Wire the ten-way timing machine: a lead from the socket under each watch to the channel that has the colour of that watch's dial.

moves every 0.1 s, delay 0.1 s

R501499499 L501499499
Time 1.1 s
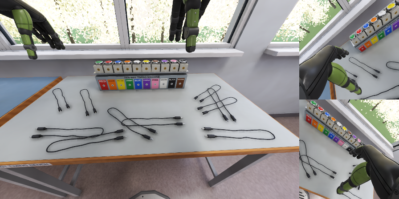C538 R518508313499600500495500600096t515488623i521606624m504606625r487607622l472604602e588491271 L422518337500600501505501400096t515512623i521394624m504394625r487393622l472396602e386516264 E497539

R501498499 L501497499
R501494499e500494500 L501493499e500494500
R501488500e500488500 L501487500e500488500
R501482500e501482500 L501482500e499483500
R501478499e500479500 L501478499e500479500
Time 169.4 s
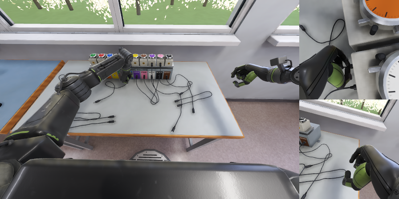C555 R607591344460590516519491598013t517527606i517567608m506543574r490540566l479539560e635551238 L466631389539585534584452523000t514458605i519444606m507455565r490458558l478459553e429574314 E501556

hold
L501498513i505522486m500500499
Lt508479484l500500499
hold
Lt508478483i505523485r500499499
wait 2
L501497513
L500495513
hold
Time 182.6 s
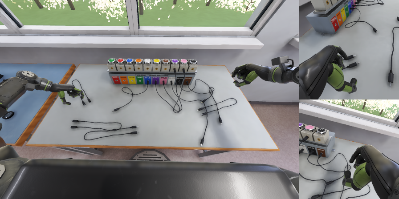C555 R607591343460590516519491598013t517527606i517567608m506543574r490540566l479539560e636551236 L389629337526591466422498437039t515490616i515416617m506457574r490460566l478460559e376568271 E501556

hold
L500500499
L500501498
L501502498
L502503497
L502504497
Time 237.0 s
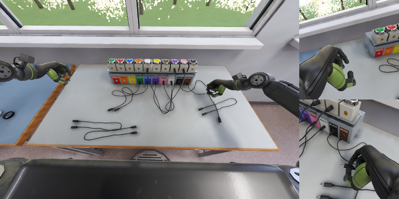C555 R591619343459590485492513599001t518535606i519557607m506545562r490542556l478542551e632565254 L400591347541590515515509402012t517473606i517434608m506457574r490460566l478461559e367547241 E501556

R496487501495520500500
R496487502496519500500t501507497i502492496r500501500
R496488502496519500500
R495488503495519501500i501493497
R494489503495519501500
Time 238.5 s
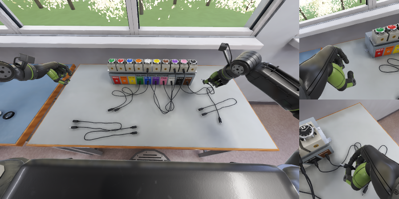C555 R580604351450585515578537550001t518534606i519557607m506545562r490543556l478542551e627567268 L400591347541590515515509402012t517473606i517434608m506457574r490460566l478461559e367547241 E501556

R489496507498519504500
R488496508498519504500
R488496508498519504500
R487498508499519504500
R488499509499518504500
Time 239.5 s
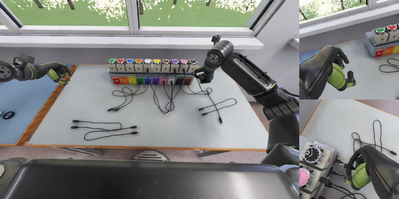C555 R569603363454580539587550499001t518534606i519557607m506545562r490543556l478542551e614573286 L400591347541590515516509402012t517473606i517434608m506457574r490460566l478461559e368547241 E501556

hold
hold
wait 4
R501500499
hold
hold
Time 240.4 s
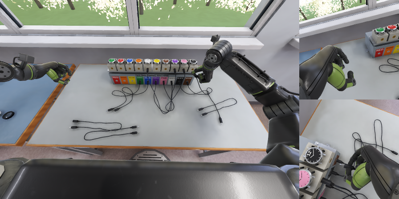C555 R569604364455580539587550499001t518534606i519557607m506545562r490543556l478542551e613572287 L400591347541590515515509402012t517473606i517434608m506457574r490460566l478461559e368547241 E501556

hold
R501499502500502500500
R500499505500503500500
R499499509499504500500
R498499511499504500500
R500499511500503500500
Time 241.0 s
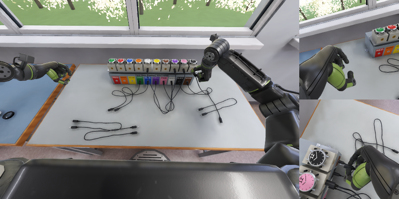C555 R568604367456580541586550494001t518534606i519557607m506545562r490543556l478542551e611572289 L400591347541590515516509402012t517473606i517434608m506457574r490460566l478461559e367547241 E501556

R501499509
R501499507
R501499505
R501499504
R501499503
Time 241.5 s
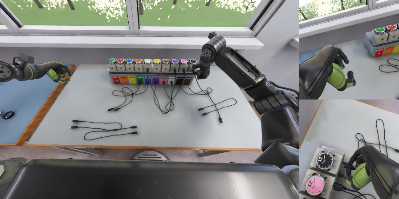C555 R568604371457580541586550493001t518534606i519557607m506545562r490543556l478542551e608572292 L400591347541590515515509402012t517473606i517434608m506457574r490460566l478461559e368547241 E501556

Ri502492496
Rt502509496i502491495
Rt502511495i502489494
Rt503512494i502488492
Rt503517491i503485490m500500501
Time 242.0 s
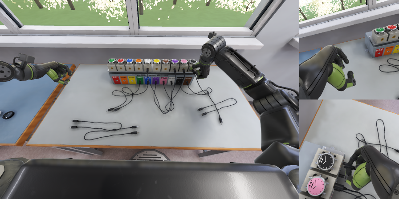C555 R568604372457580541586550493001t517535606i519556607m506545562r490543556l478542551e607572293 L400591347541590515515509402012t517473606i517434608m506457574r490460566l478461559e368547241 E501556

R500499502t504524484i505479483
R500499504t505525484i506478483
R500500505t505526483i506477482
hold
Rm500500499
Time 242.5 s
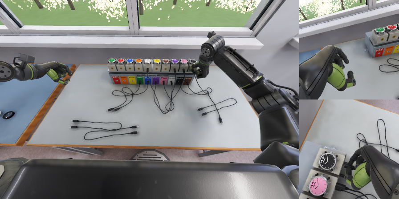C555 R568604374457580541586550492000t517536606i519557607m506545563r490543556l478542551e607572294 L400591347541590515515509402012t517473606i517434608m506457574r490460566l478461559e368547241 E501556

hold
hold
R501499503500501500500
R501499505499502500500
R501499506498503500500
R501498506498504500500
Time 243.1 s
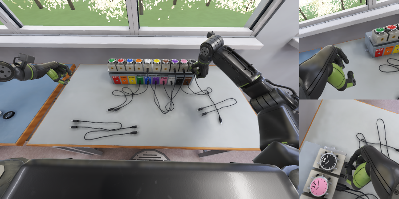C555 R568604374458581541586550490000t517536606i519557607m506545562r490543556l478542551e606572295 L400591347541590515515509402012t517473606i517434608m506457574r490460566l478461559e368547242 E501556

R501499507499504500500
R501499507499503500500
R502499507499502500500
R502499507
R502499508
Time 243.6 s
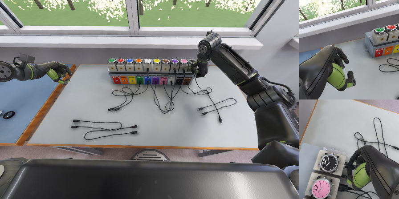C555 R568604375460582541586549484000t515536606i519557607m506545562r490543556l478542551e603571298 L400591347541590515515509402012t517473606i517434608m506457574r490460566l478461559e368547242 E501556

hold
hold
R501499505
hold
R501499506
hold
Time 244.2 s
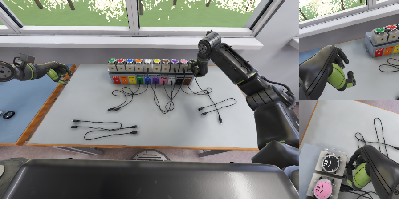C555 R568604376460582541586549484000t515536606i519557607m506545562r490543556l478542551e603571298 L400591347541590515515509402012t517473606i517434608m506457574r490460566l478461559e368547242 E501556

hold
R501500499t504513493i503486492
R501499497t500500499i500499500
Rt500498500i500502500
R500499498t499496500i499504500
R502497495500499501500t500492501i499508500m500499503r500499502l500499501
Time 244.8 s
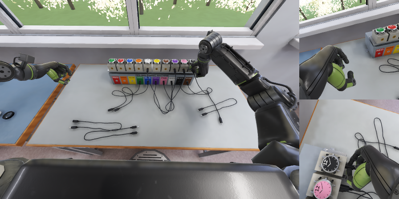C555 R568604375460582541586549484002t515535606i518558608m506545562r490543556l478542551e603571296 L400591347541590515515509402012t517473606i517434608m506457574r490460566l478461559e367547241 E501556

R504493491501498501500t501491501i499509500m500499507r500500504l500500503
R506486485502496500500t502496500i499506500m500499509r500499504l500499504
R506479479503494500500i500502500m500499507r500497504
R504475474503492500500i500499500m500500505r500497504l501498505
R501475470502491500500r500499504l501498503
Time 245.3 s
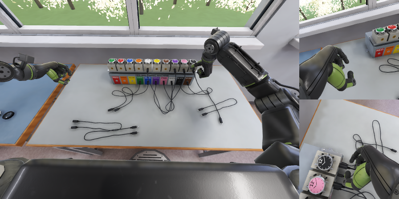C555 R569598369458581541586550490013t517527606i517567607m506543571r490542560l478541555e609570292 L400591347541590515515509402012t517473606i517434608m506457574r490460566l478461559e368547240 E501556

R497483470500490500500t500501500m500501502r500501504l501499503
R495494473500489499500r500500502
R494507480500490499500r500500502l500500502
R495515487500492500500
R497516494500494500500
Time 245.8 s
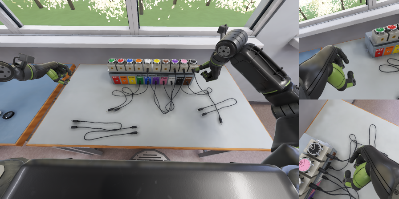C555 R567593355452581535587549507012t517528606i517566607m506544574r490540565l479539559e616569285 L400591347541590515515509402012t517473606i517434608m506457574r490460566l478461559e368547241 E501556

R499512500500496500500e502501497
R500506501
hold
R501499499
hold
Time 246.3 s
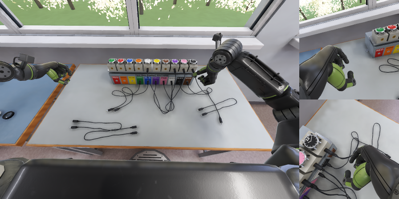C555 R566598354450581531587549512012t517528606i517566607m506544574r490540566l478539560e617570283 L400591347541590515515509402012t517473606i517434608m506457574r490460566l478461559e368547241 E501556

hold
B499494500
B496484500
B494471500
B492460500
B490451500
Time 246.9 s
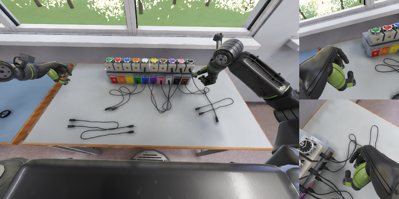C555 R568598354451581531587548512012t517528606i517566607m506544574r490540566l478539560e618570282 L401592347541590515515509402012t517473606i517434608m506457574r490460566l478461559e368547241 E501556

B488445499
B487440499
B486437500
B486436500
B487439500
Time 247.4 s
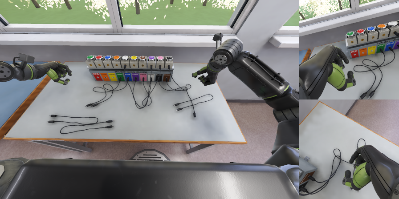C555 R566598354450581531587549512012t517528606i517566607m506544574r490540566l478539560e614570283 L400591347541590515515509402012t517473606i517434608m506457574r490460566l478461559e364547241 E501556

B488444499
B489451500
B491458500
B493468500
B496479500
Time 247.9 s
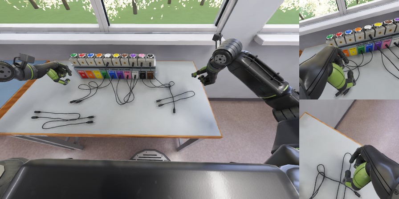C555 R566598355450581531586549512012t517528606i517566607m506544574r490540566l478539560e614571284 L400591347540590515515509402012t517473606i517434608m506457574r490460566l478461559e364547242 E501556

hold
hold
hold
hold
hold
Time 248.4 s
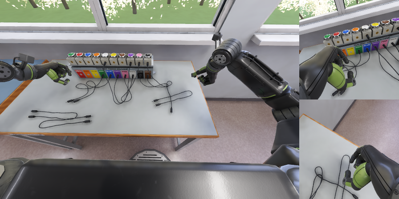C555 R566598354450581531587548512012t517528606i517566607m506544574r490540566l478539560e618570283 L400592347541590515516509402012t517473606i517434608m506457574r490460566l478461559e368547241 E501556

hold
hold
hold
hold
R501498499500498499500t500499500 L502498499500502500500
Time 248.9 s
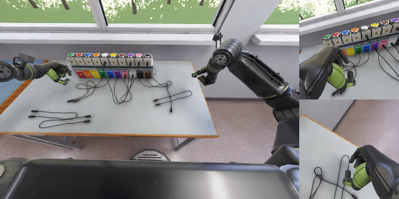C555 R566598354450581531586549512012t517528606i517566607m506544574r490540566l478539560e617570283 L400591347541590515516509402012t517473606i517434608m506457574r490460566l478461559e367547241 E501556

R504496498501496498500 L505496498500505500500
R507493497501493497500 L510494498500509500500
R510491497502489495500 L516493497499512500500
R512490497503486494500 L522492496499515500500
R513490496503484493500 L528492496499517500500
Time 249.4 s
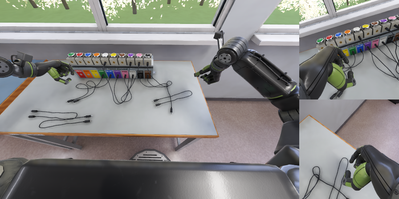C555 R569596353451583527587543525013t517527606i517566607m506544574r490540566l478539560e619569281 L405589346542590508501508400012t517473606i517434608m506457574r490460566l478461559e368548243 E501556

R515490496503484493500 L534492495499519500500
R516491496504484493500 L539493493499519500500
R516491495505484494500 L544494492499518500500
R517492495505483494500 L547496491499518500500
R517494495505483494500 L549498491499518500500
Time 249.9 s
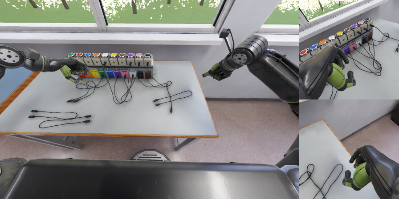C555 R577591351456588519580529553013t517527606i517566607m506544574r490540566l478539560e625565274 L425586342542590492468506406012t517473606i517434608m506457574r490460566l478461559e369553252 E501556

R518495494505484494500 L552499491499518500500
R519495494506484495500 L553501491499518500500
R519496494507484496500 L553502491499517500500e514511535
R520497493507484496500 L553503491499516501500
R520498493506483496500 L553504491500516501500
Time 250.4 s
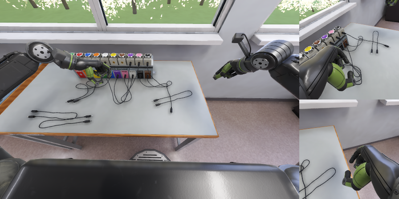C555 R587589349460590515562515577013t517527606i517566607m506544574r490540566l478539560e631560260 L452587337536590477439504421012t517473606i517434608m506457574r490460566l478461559e374560268 E501556

R521499493507483496500 L553506491500516500500
R522500493507484497500 L552508491499515500500
R522500493508484498500 L552509492499515500500
R523501492508484498500 L552511492500516500500e535510537
R521502493507486498500 L551512493500516501500e537507535
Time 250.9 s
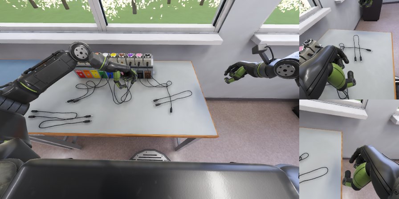C555 R598589345461591515536500593013t517527606i517566607m506544574r490540566l478539560e635553245 L480591333527590467418503442012t517473606i517434608m506457574r490460566l478461559e387567288 E501556

R518502494506488499500 L551514493500516501500
R513501495505491499500 L550517494500516500500
R508500496503494499500 L549519494500516500500
R503499498 L547522495500516501500
L545524496500517501500
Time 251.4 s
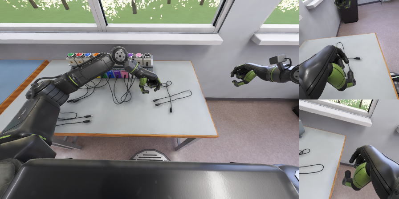C555 R606591343460590516519492598013t517527606i517566607m506544574r490540566l478539560e635548237 L507601329513590460405501470012t517473606i517434608m506457574r490460566l478461559e410573305 E501556

L543527497500517500500
R498498499501500500500 L541530498500517500500
L537535500501518501500
L532536501501517501500
L524535501501513500500e547505499
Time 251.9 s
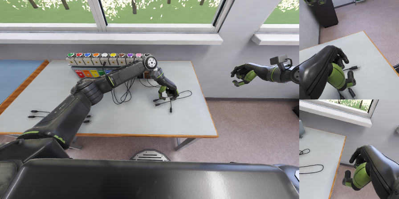C555 R606591343460590516519491598013t517527606i517566607m506544574r490540566l478539560e635548236 L529618329498590457400499502012t517473606i517434608m506457574r490460566l478461559e439579312 E501556

L516533501501510500500e537501498
L508524501501506500500e525498499
L502515501e514499499
L499506500e506500500
L499501499e503500500
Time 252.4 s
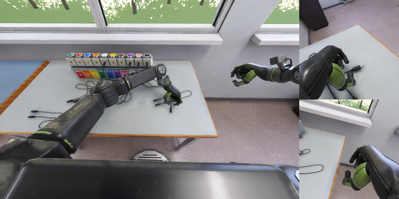C555 R606591343460590516519491598013t517527606i517566607m506544574r490540566l478539560e635548236 L535631329492590458401498515012t517473606i517434608m506457574r490460566l478461559e455580311 E501556

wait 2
L499499499
hold
R497498498 L497499498
hold
L498499499500501500500
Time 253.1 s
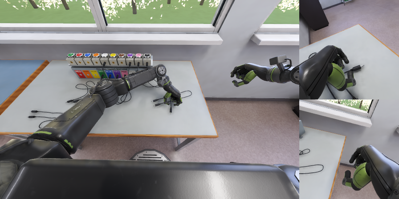C555 R605591343460590516519491598013t517527606i517566607m506544574r490540566l478539560e635548236 L535632329492591458401498515012t517473606i517434608m506457574r490460566l478461559e455580311 E501556

hold
R499499499
hold
L499499498
L499500497e500498501
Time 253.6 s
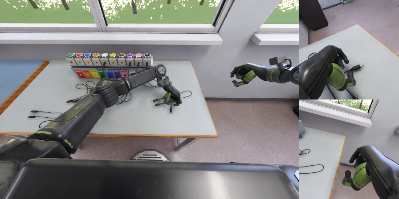C555 R605591343460590516519491598013t517527606i517566607m506544574r490540566l478539560e635548236 L535632329491591458401498516012t517473606i517434608m506457574r490460566l478461559e455580311 E501556

L498502495e498499501
L498502495e499501500
L499502494e499502499
L500503494
L499503494
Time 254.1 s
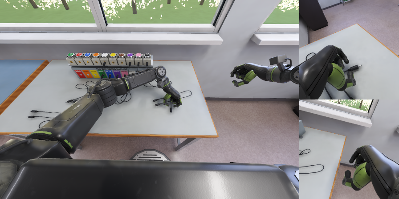C555 R605590343460590516519491598013t517527606i517566607m506544574r490540566l478539560e635548236 L535633327492591459401498516012t517473606i517434608m506457574r490460566l478461559e454580311 E501556

L499502495
L499502495
L499502494
L499503495500499499500
L499503496
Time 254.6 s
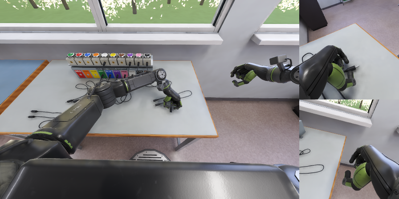C555 R605590343460590516519491598013t517527606i517566607m506544574r490540566l478539560e635548236 L535635325492591458401498516012t517473606i517434608m506457574r490460566l478461559e453582311 E501556

L499503497
L499504498
L499505498
L499505498
L499504499
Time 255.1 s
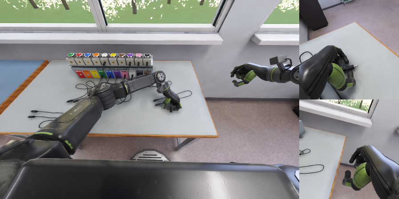C555 R605590343460590516519491598013t517527606i517566607m506544574r490540566l478539560e635548236 L535638324493591458401499515012t517473606i517434608m506457574r490460566l478461559e452584310 E501556

L499504500
L499504499
L499504499
L499499499
hold
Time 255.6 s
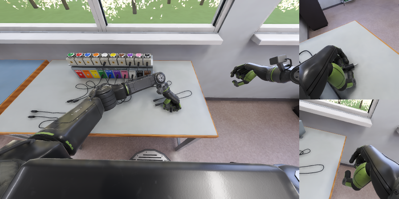C555 R605590343460590516519491598013t517527606i517566607m506544574r490540566l478539560e635548236 L535640324493591458401499515012t517473606i517434607m506457574r490460566l478461559e453585310 E501556

Li500499500
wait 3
Lt500498500i500502500
L499500499t500495500i500505500
hold
Li500505500
Li500505500
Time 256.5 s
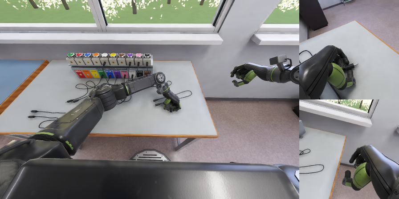C555 R605590343460590516519491598013t517527606i517566607m506544574r490540566l478539560e635548236 L535640324493591458401499515007t517469606i518437607m506457574r490460566l478461559e453585310 E501556

Lt500499500
Lt500503500i501505500
Li501505500
hold
Li500505500
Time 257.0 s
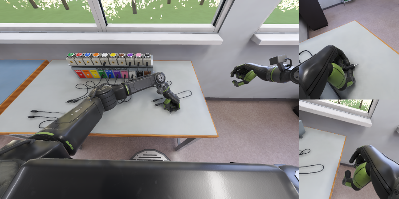C555 R605590343460590516519491598013t517527606i517566607m506544574r490540566l478539560e635548236 L535640324493591458401499515005t518470606i519443608m506457574r490460566l478461559e453585310 E501556

Lt500496499i500502499
Lt501489496i501507495m500500498r500500498l501500498
Lt502483492i503512491m500500497r500500497
L499500499t502486493m500500497l501499497
Lt501492496i502508495m500500497r500500497
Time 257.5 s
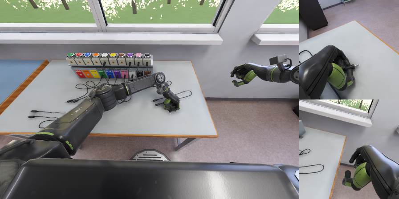C555 R605590343460590516519491598013t517527606i517566607m506544574r490540566l478539560e635548236 L535640324493591458401499515001t518467606i519445607m506457572r490460564l479461558e453585310 E501556

Li502509495m500500497r500500497l501500498
Lt500491495i502511494m500500497l500500498
Lt500489494i501513492m500500497r500500497l500500498
L500499498t501487492i502515490m500500497l500500498
L499493498m500500497r500499497l500499498
